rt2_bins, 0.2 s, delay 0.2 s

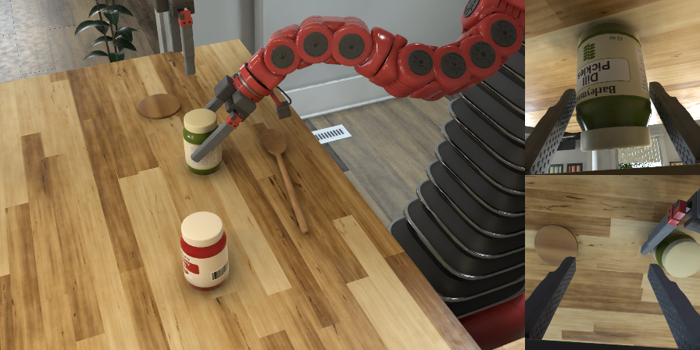R 712 -44 177, 0 0 -100, 0 100 0, 80. L 728 62 60, 68 -14 -72, 21 98 0, 80. Camera 927 919 703, -28 -72 -64, -93 36 -1

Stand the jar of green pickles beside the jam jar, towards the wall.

0 128 128 128 128 128 128 0 128 128 128 128 128 128 80
